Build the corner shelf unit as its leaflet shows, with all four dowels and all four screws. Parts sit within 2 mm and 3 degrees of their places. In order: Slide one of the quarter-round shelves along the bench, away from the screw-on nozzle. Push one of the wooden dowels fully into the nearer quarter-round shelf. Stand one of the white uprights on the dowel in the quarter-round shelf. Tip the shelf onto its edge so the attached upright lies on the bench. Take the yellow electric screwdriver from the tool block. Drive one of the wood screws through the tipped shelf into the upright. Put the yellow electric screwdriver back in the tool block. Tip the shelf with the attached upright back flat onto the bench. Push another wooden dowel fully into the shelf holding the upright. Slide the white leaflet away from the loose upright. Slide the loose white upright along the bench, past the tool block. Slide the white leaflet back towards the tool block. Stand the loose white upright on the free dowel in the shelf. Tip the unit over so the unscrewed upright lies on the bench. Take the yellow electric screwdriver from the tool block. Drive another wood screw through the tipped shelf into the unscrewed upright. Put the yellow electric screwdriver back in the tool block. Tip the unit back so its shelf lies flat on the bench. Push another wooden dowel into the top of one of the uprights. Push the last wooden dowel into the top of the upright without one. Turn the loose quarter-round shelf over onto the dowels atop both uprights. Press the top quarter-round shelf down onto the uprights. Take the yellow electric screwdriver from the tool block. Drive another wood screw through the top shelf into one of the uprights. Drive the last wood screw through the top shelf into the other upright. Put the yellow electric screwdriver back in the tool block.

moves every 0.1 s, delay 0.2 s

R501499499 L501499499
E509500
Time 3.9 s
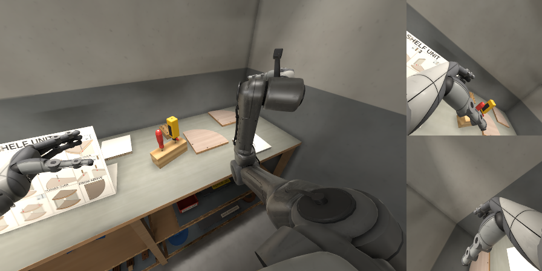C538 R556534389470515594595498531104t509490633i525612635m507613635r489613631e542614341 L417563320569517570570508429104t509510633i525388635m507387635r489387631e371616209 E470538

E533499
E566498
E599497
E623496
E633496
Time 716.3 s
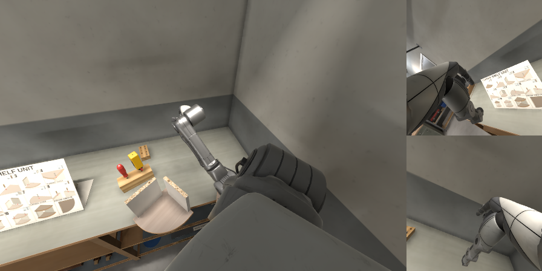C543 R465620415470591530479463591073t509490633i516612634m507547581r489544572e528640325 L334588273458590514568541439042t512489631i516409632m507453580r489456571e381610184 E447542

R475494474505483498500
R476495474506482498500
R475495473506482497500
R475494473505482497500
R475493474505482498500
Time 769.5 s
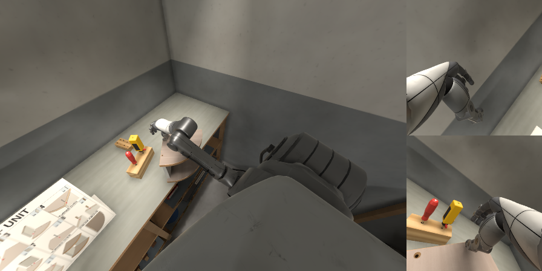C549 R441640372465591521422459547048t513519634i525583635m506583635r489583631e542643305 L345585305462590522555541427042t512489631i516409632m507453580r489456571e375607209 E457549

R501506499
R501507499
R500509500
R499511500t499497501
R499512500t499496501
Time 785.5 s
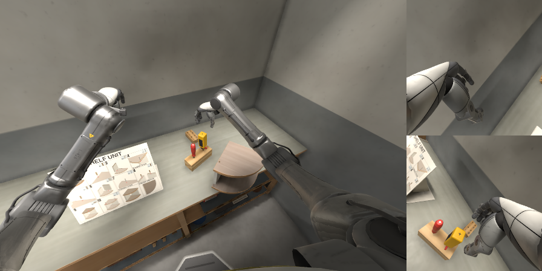C545 R500626401499600502416499554070t511507634i525594635m506594635r489595631e571610323 L411586377480590539506541409042t512489631i516409632m507453580r489456571e384609280 E491545

R502512498
R501504498
hold
hold
hold
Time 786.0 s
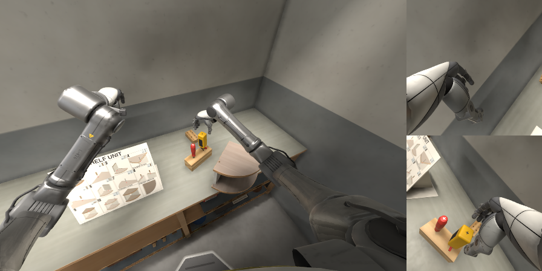C545 R498638401499600501415499553070t511507634i525594635m506594635r489595631e568613321 L411586377480590539506541409042t512489631i516409632m507453580r489456571e383609280 E491545

hold
R501498499
R502498499
hold
R501499499
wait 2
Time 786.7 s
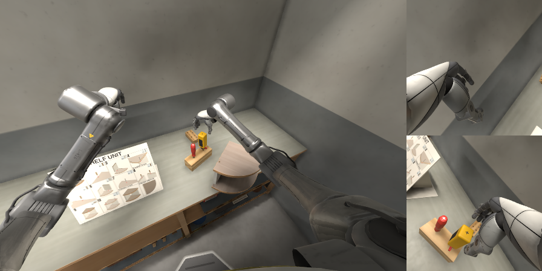C545 R498637401499600501415499553070t511507634i525594635m506594635r489595631e569613321 L411586377480590539506541409042t512489631i516409632m507453580r489456571e383609280 E491545

R499508498
R498518497
R498530497501501500500
R499537498501501500500
R501543498
R501541499
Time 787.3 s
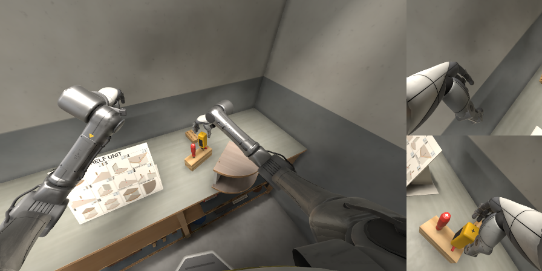C545 R497647401499600501416499554070t511507634i525594635m506594635r489595631e568616319 L411586377480590539506541409042t512489631i516409632m507453580r489456571e383609280 E491545

R501533499
R501523499
R500512498
R500503498
hold
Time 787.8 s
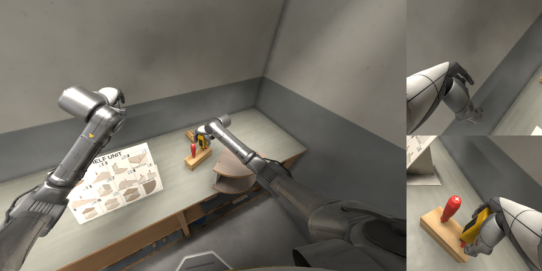C545 R497665401500600501416499554070t511507634i525594635m506594635r489595631e566620314 L411586377480590539506541409042t512489631i516409632m507453580r489456571e383609280 E491545

hold
R501499499t500501500i500498500m500498500r500498500
Rt501504500i500494500m500495500r500495500
Rr500495500
Ri500494500m500495500r500495500
Rt501503500i500495500m500495500r500495500
Rt501504500i500495500m500495500r500495500
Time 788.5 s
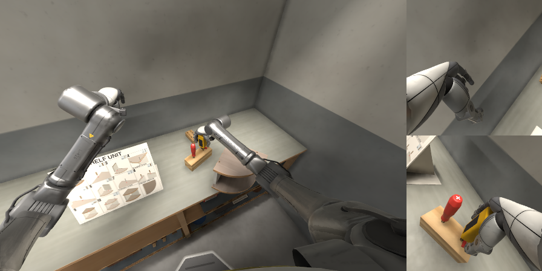C545 R497665401500600501416499554061t512511634i525588635m506589635r489589631e566621314 L411586377480590539506541409042t512489631i516409632m507453580r489456571e383609280 E491545

Ri500495500m500495500r500495500
Rt501504500i500495500m500495500r500495500
Rt501504500i500495500m500495500r500495500
Rt501504500i500495500m500495500r500495500
Rt501505500i500495500m500495500r500495500
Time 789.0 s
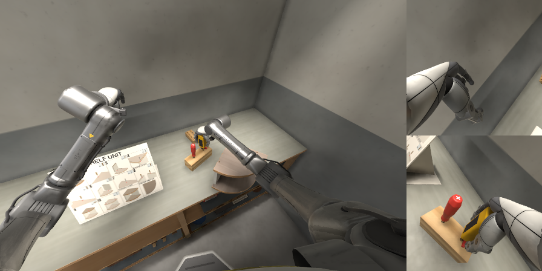C545 R497665401500600501416499554050t513516634i525581635m506582635r489582631e566621314 L411586377480590539506541409042t512489631i516409632m507453580r489456571e383609280 E491545

Rt501505500i500495500m500495500r500495500
Rt501505500i500495500m500495500r500495500
Rt500499500i500501500m500495500r500495500
Rt501510498i499495499m500498499r500495500
Rt503530492i498484496m500493497
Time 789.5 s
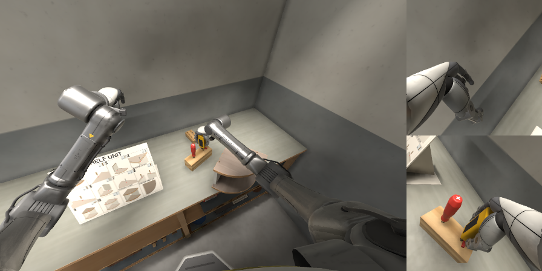C545 R497665401499600501416499554039t514520634i525576636m506576636r489575631e566621314 L411586377480590539506541409042t512489631i516409632m507453580r489456571e383609280 E491545

Rt505547482i497474491m500488495r500494498
Rt506550478i497472489m500485494r500492498
Rt506550478i497470489m499483494
Rt506549478
Rt506549478
Rt506549478r501492498
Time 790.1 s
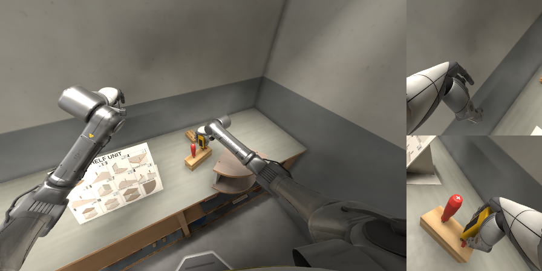C545 R497665401500600501416499554035t514523634i523575635m506575635r488572631e566621314 L411586377480590539506541409042t512489631i516409632m507453580r489456571e383609280 E491545

Rt506549478
R501498499t505549478
R501492499t505549478
R500483499t505549478
R500472499t505549478
R501464499t505549478
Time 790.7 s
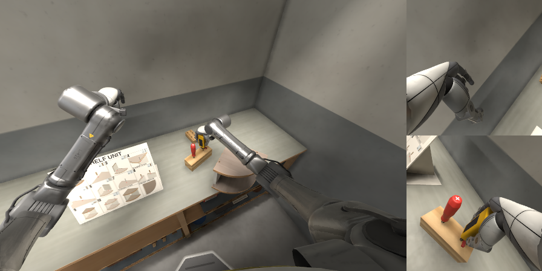C545 R497664400500600501416499554035t514523634i522575635m505575635r488572632e566621314 L411586377480590539506541409042t512489631i516409632m507453580r489456571e383609280 E491545

R501459499t505549478
R501458499t504549478
R500459499t504549478
R500462499t504549478
R500470499t504549478
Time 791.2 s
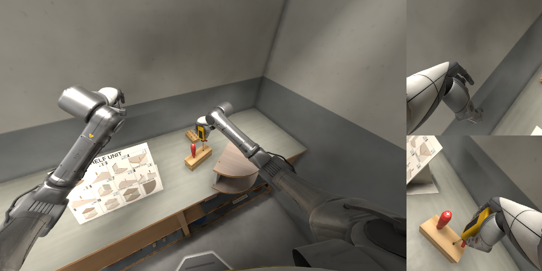C545 R497645401499600502416499554035t514523634i522575635m505575635r488572632e568616318 L411586377480590539506541409042t512489631i516409632m507453580r489456571e383609280 E491545

R501479498t504549478
R501488498t504549478
R501495499t504549478
Rt503549478
Rt503549478
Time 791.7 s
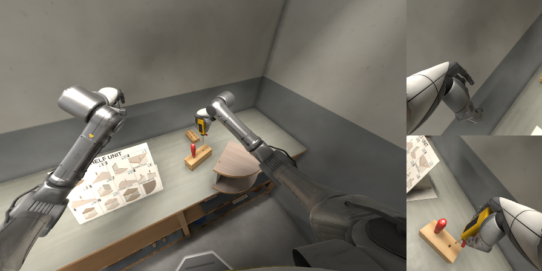C545 R497634400499600501416499554035t514523634i522575635m505575635r488572632e569612321 L411586377480590539506541409042t512489631i516409632m507453580r489456571e383609280 E491545

Rt503549478 B500500501
Rt503549478r500492497 B504498510
Rt503549478 B511494527
Rt503549478 B518490545
Rt502549478r501493498 B523488556
Rt502549478 B526488562
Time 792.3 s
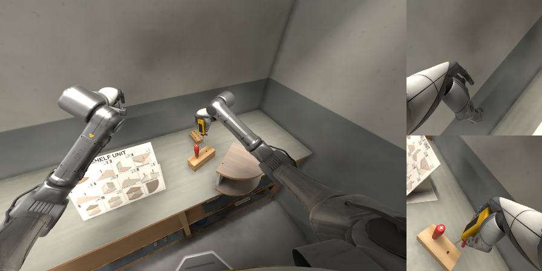C545 R497633401499600502416498554035t514523634i522575635m505575635r488572631e570612321 L411586377480590539506541409042t512489631i516409632m507453580r489456571e384609283 E491545

Rt502549478 B525488561
Rt502549478 B521490553
Rt502549478 B515492539
Rt501549478 B508496520
Rt501549478
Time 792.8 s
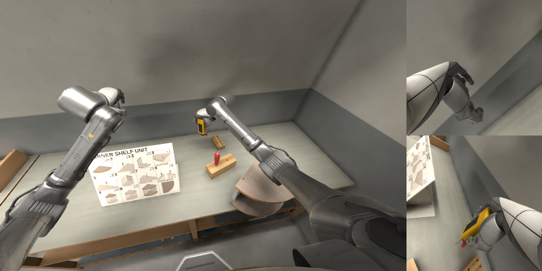C545 R497634400500600501416499554035t514523634i522575635m505575635r488572631e569612320 L411587376480590539506541409042t512489631i516409632m507453580r489456571e383609279 E491545

Rt501549478
Rt501549478
Rt501549478
Rt501549478i500470489
Rt500549478
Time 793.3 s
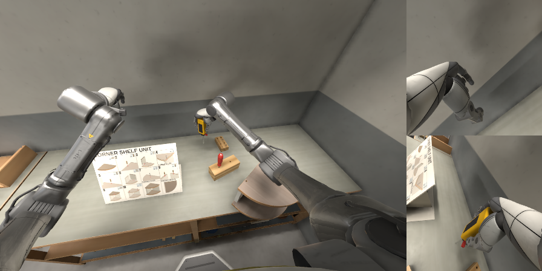C545 R497634401499600501416499554035t514523634i522575635m505575635r488572631e569612322 L411586377480590539506541409042t512489631i516409632m507453580r489456571e383609280 E491545

Rt500549478i499471489
Rt500549478i496473490
Rt500549478
Rt500549478
R506497503500503500500t500549478
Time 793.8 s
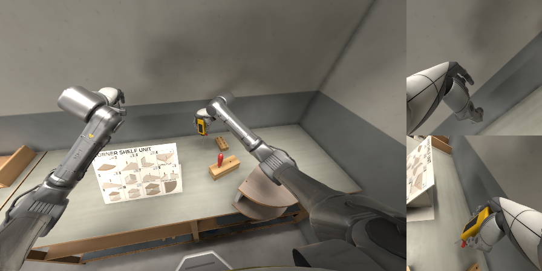C545 R497634400500600501416499554035t514523634i526574635m506575635r488572631e569612321 L411586377480590539506541409042t512489631i516409632m507453580r489456571e383609280 E491545

R513496510500506500500t500549478
R523494518501511501500t500549478i497472489
R532493525501515501500t500549478
R537492530501518501500t500549478i496472490
R539491532501519501500t500549478i495473490
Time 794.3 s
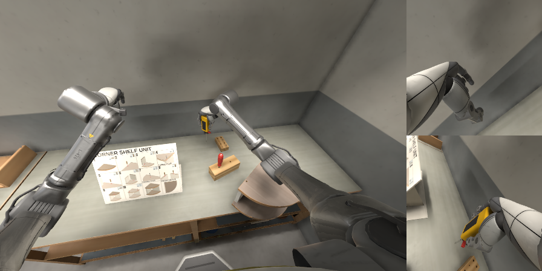C545 R504633406499600502423498563035t514523634i527574635m506575635r488572631e570611322 L411586377480590539506541409042t512489631i516409632m507453580r489456571e383609280 E491545

R539490532501519501500t500549478
R539490532501519500500t500549478i497472489
R539495532501520500500t500549478i498471489
R538500531501519501500t500549478
R528515523501514501500t500549478i497472489
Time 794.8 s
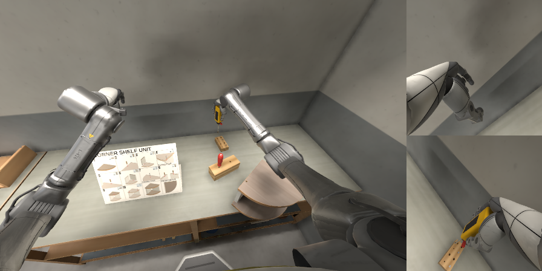C545 R524629424498600502449497586035t514523634i525574635m506575635r488572631e573606325 L411586377480590539506541409042t512489631i516409632m507453580r489456571e383609280 E491545

R516533512501508500500t500549478i495473490
R506537504501504499500t500549478
R501528499t500549478
R500515498t500549479
Rt500549479
